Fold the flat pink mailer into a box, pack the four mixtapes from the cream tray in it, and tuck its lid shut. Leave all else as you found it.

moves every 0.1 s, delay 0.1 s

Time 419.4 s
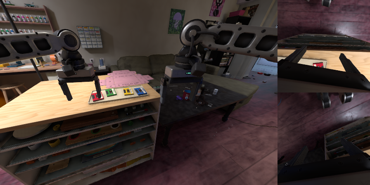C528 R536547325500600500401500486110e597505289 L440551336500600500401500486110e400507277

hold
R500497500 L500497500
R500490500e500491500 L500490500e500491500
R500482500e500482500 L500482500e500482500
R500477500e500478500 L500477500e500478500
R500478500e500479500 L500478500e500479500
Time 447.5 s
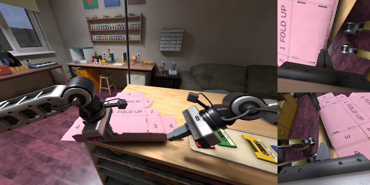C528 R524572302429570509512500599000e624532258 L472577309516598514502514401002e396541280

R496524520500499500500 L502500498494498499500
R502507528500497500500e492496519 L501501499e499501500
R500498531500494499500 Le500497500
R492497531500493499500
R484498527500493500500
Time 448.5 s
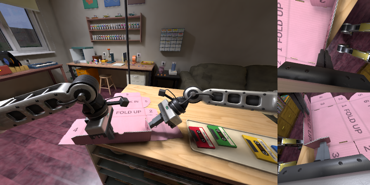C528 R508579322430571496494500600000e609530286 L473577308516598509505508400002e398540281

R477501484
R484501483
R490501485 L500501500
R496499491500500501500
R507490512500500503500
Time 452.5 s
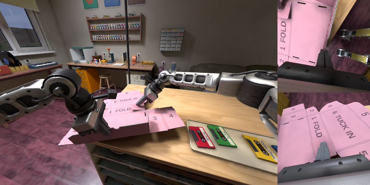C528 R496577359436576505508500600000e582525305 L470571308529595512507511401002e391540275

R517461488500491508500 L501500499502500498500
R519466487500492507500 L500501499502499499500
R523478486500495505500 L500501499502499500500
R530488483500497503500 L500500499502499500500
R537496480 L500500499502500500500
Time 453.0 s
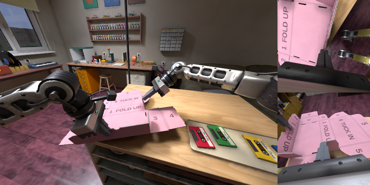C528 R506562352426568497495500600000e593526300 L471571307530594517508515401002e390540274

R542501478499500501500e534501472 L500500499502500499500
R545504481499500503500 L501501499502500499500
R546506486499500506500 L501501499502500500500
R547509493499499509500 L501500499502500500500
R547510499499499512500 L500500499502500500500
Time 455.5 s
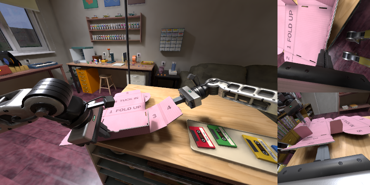C528 R531563342410543495495500600000e614535279 L471571306530591529510528404002e388541272

R459484497e487491515
R462493500500499501540e485496518
R484505517500497501540e482503520 L500499500499501500500
R509515533500495500540
R520522538500494500540 L500499501499501499500
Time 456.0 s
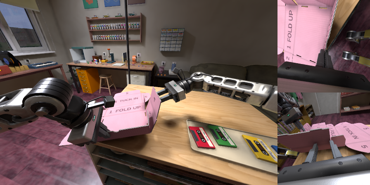C528 R517559346410542493492500600050e607532289 L471571306529591529510527404002e388541272

R520525536500493500540 L500499500
R516531528500491500531 L500499500499500499500
R512536521500490500500 L500499500499500499500
R508539514500492500500
R504540508500493500500 L499499500499500498500
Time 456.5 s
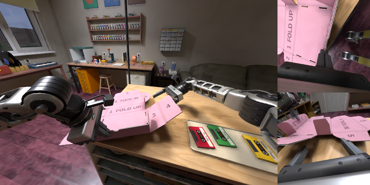C528 R525575362412542478476500597110e589540302 L471570306530591528509526404002e387541272

R497531503501495500500
R487518500 L500499500498501499500
R478508499500499499500 L500499500
R469502498500498499500 L500499501499500498500
R473497498 L501503501499500501500
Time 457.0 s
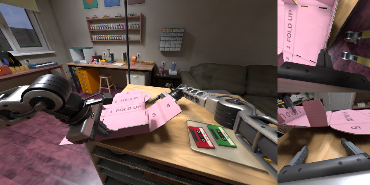C528 R519586363414542473470500595110e574548307 L470570306532591526509525403002e387541271

R485492498500500500500 L503508500498500505500
R494489498 L505512500497500507500
R494488498 L504513501498500508500
R494488498 L504513501498501508500
R494488497 L504513501497501508500
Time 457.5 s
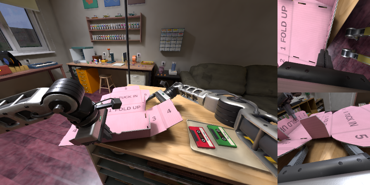C528 R511581361414542472469500595110e575546307 L472575307522595524508523403002e391541276

R494483492e514487496 L504509501494502505500
R495476485500501500500 L502503503489502502500
R496473478500502500500 L500502504485502501500
R497475473500502501490 L500502505484502501500
R498479471500501501500 L500502503488501501500
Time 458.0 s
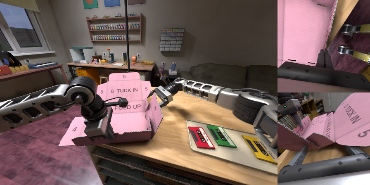C528 R510571354413543474472500596110e585540304 L473577309518598509506508401002e397541280

R498485471
R498491471500501501500
R497495471500501501500
R492499478500510500500 L501502500
R486503488500522500500e524493479
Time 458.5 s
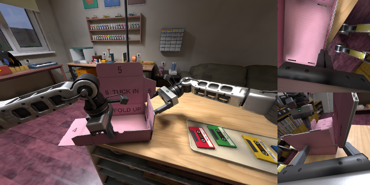C528 R509566340412543479477500597100e600537295 L473578309517598502507501400002e398541281

R489506496500529499500
R496507503500531498500
R498505504499527498500
R500504504499521498500
R502506504499518497500
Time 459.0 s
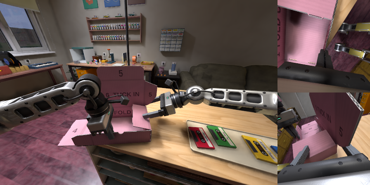C528 R506568339414546522525501597100e610530285 L473578309516599501505500400002e399541282

R504506504498517496490
R505505503498513496500e490462500
R504504502498509496500e493480500
R503504501498507496500e497493500
R503503501499507496500
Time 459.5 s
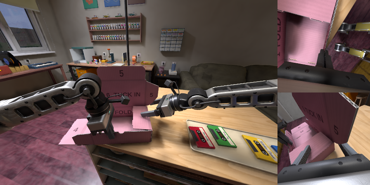C528 R508568340424551540547502588090e608514284 L473577309516599501504500400002e399541282

R503503502499507497500e502506500
R503502503499507497500
R502502502499507497500
R503502502499508497500
R503502501498508496480
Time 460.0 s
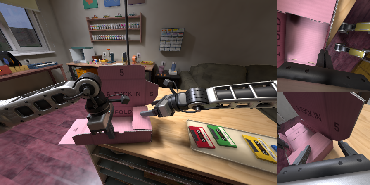C528 R508568340432555548558502581090e608516284 L473577309516599501504500400002e399541282

R503504499495515493500
R502505497492523490500
R502505495489527489500
R501506493486528490490
R500508492484527491500
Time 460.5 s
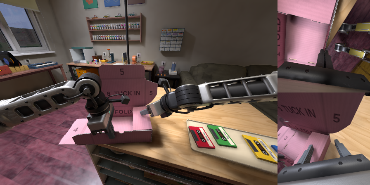C528 R509569339460571558583502555060e602515290 L473577309516599501505500400002e400541283

R499510492482527491500e458479521
R497511492481526492500
R496511492481524493490
R497515496486516495500
R498520501492507498500
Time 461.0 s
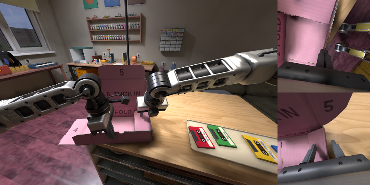C528 R509573335495590543599501511050e582507300 L473577309516599501505500400002e399541282

R498523505495502499500
R498523506496501499500
R498521506496502499500
R499520506497502499500
R499514504
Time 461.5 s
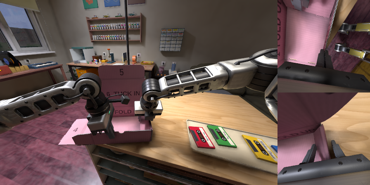C528 R507584337498594535600500505050e577512304 L473577309516599501505500400002e399541282

R500506502499500500500
hold
hold
R512499501500500499495
R521498502500500499460
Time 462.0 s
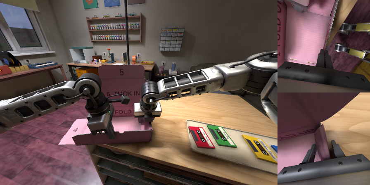C528 R508586337498594534600501505050e576514305 L473577309516599501505500400002e399541282

R517497502500500500460
R511498503500501499481 L495503499498498501500
Re504496497
hold
hold
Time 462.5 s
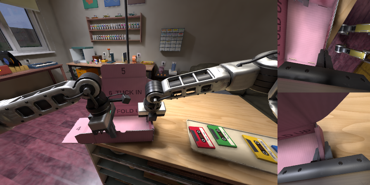C528 R512585337501594534600498504009e579512304 L475577310518598502503502400002e400541283

hold
R499501503505498503509
R494503503510498503500
R494508503511499502500
R497513503509499501509
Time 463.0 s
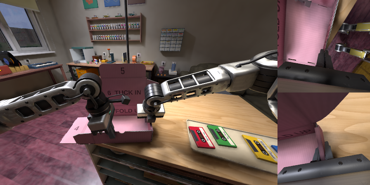C528 R510586338499591541600500504010e579512304 L473577309516599502504501400002e400541283

R499517501508498501500
R500522500508499500500
R500523499507499500500
R500523499507499500516
hold
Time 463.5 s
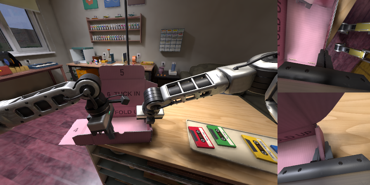C528 R509587339497589545600501505024e578514305 L473578309516599501505500400002e399541283

R502521499
R503510500
R503499500e498494499
R502496502
hold
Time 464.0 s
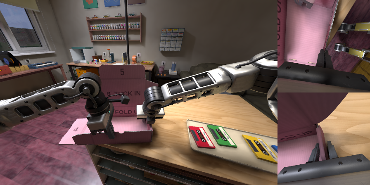C528 R509585338497589545600501505026e578512304 L473577309516599500504499400002e399541282

R500500501
hold
R500501500502500500474 L500501501501499499528
hold
hold
